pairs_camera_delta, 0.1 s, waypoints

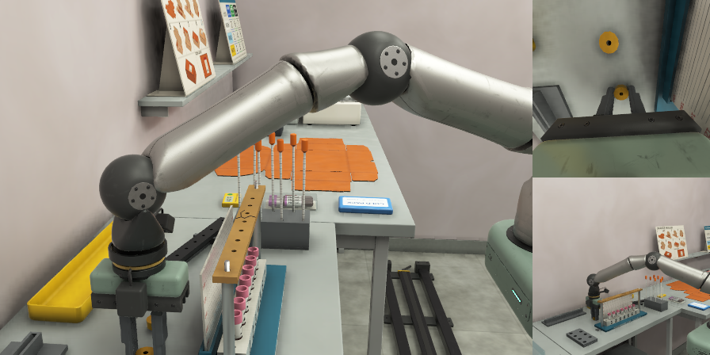R -155 224 707, 0 95 30, 100 3 -8, 25. Camera 442, 0 -95 -30

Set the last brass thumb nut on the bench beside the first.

position x=+0 y=-1 z=+0 grip=+10
